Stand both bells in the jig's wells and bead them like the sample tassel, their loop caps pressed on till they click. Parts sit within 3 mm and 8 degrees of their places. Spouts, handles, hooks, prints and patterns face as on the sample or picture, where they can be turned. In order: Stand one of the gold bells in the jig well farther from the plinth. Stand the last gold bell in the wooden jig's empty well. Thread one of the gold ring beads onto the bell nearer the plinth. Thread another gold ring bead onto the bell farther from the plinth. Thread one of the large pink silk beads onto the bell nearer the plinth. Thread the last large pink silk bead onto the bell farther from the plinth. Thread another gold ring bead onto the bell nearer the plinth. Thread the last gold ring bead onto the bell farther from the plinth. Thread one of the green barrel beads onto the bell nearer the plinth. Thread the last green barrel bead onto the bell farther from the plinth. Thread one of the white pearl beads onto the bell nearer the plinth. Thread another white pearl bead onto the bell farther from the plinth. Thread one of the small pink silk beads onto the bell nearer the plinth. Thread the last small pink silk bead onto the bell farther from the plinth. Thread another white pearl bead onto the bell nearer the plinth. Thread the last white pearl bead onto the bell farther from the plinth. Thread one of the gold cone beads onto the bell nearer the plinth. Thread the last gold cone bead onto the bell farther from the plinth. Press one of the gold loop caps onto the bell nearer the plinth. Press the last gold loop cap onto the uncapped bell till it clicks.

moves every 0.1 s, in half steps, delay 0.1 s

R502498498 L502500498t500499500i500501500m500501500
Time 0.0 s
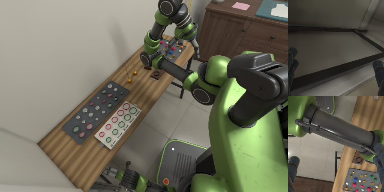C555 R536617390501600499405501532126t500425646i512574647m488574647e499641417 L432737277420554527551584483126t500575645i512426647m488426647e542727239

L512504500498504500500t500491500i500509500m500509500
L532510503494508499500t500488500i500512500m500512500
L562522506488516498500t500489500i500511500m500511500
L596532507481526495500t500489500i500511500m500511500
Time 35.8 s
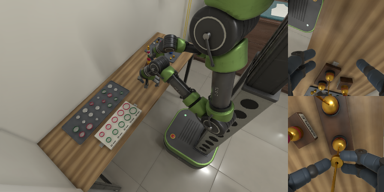C555 R508678435490599504572510431014t500484629i512514631m488515631e609645426 L495673394506596527403500524071t500545645i512457646m488457647e565640313

Rt500496500i500505500m500505500
hold
hold
hold
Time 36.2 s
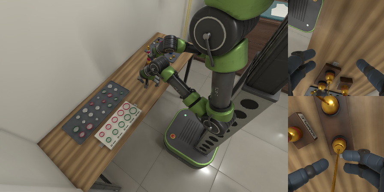C555 R508679435490599504572510431022t500480629i512519631m488519631e609645426 L495673394506596527403500524071t500545645i512457646m488457647e565640313

R502480498
R502456498
R500418498
R502390502
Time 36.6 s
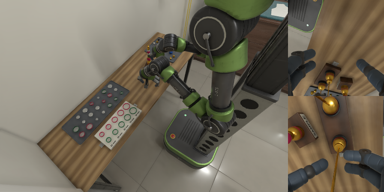C555 R508676435490599504572510431023t500479629i512520631m488520631e609645426 L495673394506596527403500524071t500545645i512457646m488457647e565640313

R502372512500502500500
R505372531500506500500
R506398564498512498500
R507434596498520498500
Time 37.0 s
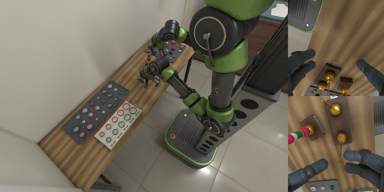C555 R508657438490599504571510430023t500479629i512520631m488520631e602645426 L495673394506596527403500524071t500545645i512457646m488457647e565640313

R509480621497526495500
R509518633497532495500
R509544633497534495500
R509560631499534496500
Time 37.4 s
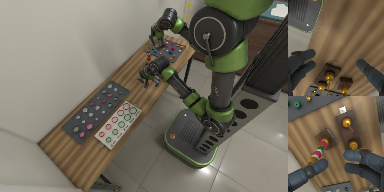C555 R509654455493600503561507421023t500479629i512520631m488520631e596644428 L495673394506596527403500524071t500545645i512457646m488457647e565640313

R508568627498532498500
R508572627498532498500
R508574625498532498500
R508574625498532498500
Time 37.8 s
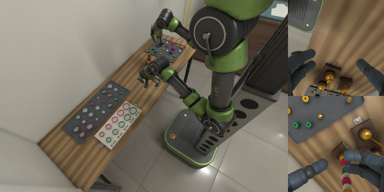C555 R510664475495600502546504411023t500479629i512520631m488520631e595644431 L495673394506596527403500524071t500545645i512457646m488457647e565640313

R508574625498530498500
R508574625499530496500
R508574625499530496500
R508574625499530496500
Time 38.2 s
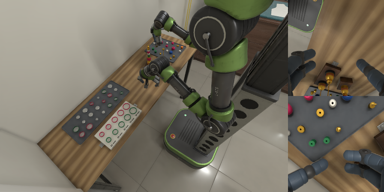C555 R511676494498600501531502405023t500479629i512520631m488520631e591643435 L495673394506596527403500524071t500545645i512457646m488457647e565640313

R509574623498530498500
R508572617498530498500
R507568592500524498500
R504558563
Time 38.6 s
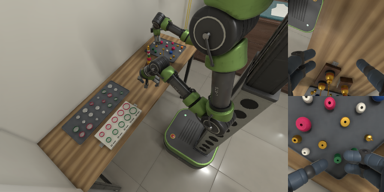C555 R512687513500600500516500401023t500479629i512520631m488520631e584641443 L495673394506596527403500524071t500545645i512457646m488457647e565640313

R505538533
R504520515
R501506504
hold
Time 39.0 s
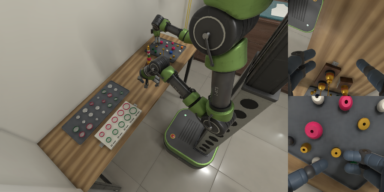C555 R513694519500600500511500401023t500479629i512520631m488520631e581639447 L495673394506596527403500524071t500545645i512457646m488457647e565640313

hold
hold
R500512500
R500524500498502502500
R502538500
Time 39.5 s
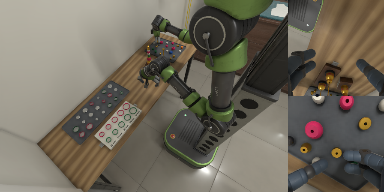C555 R512695519500600500511500401023t500479629i512520631m488520631e581639448 L495673394506596527403500524071t500545645i512457646m488457647e565640313

R502540500
R502536500500500500500
R500528500
hold
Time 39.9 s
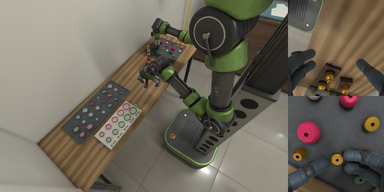C555 R512701520500600499511499401023t500479629i512520631m488520631e581639448 L495673394506596527403500524071t500545645i512457646m488457647e565640313

R500508498
hold
Rt500503501i500496500m500496500
R502502498t500504501i500495500m500495500
Ri500495500m500495500
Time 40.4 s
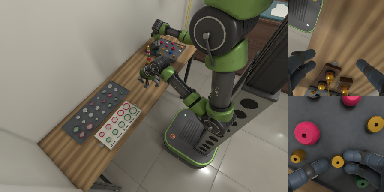C555 R512702520500600500511500401022t500480629i512519631m488520631e581638448 L495673394506596527403500524071t500545645i512457646m488457647e565640313

Rt500505500i500495500m500495500
Rt500505500i500495500m500495500
Rt500500501i500498500m500495500
Rt500501499i500499499m500499499
